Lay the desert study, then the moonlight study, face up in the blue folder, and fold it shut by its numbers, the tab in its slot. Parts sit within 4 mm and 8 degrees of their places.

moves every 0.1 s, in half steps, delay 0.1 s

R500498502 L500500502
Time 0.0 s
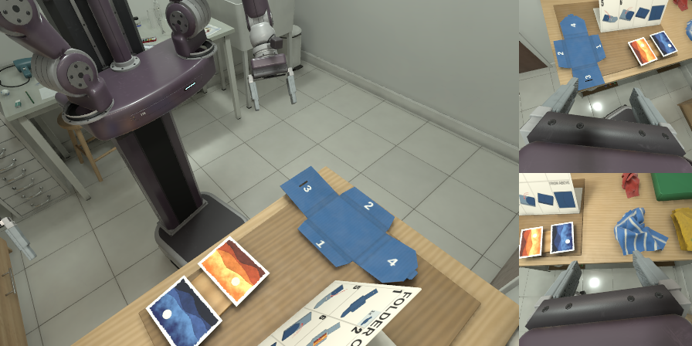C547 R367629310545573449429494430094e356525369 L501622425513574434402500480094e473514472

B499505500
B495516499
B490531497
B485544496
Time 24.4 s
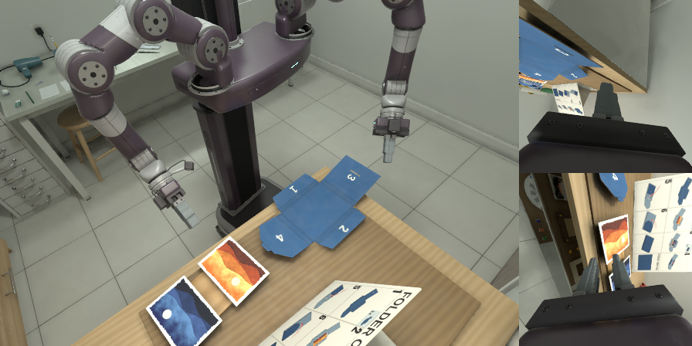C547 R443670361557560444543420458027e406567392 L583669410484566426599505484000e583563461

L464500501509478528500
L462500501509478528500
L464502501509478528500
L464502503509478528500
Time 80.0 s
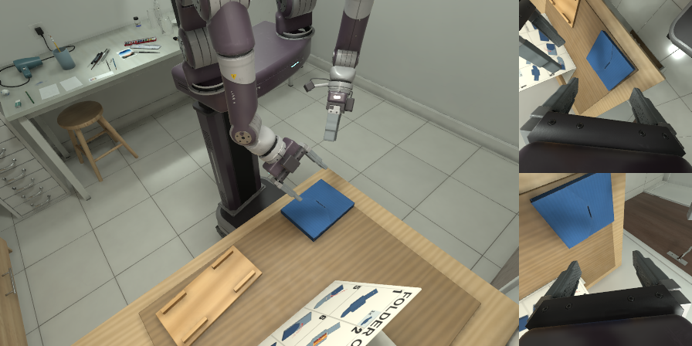C547 R522649377566575490566450556094e480537391 L539647415479577439525564573094e552534451

done
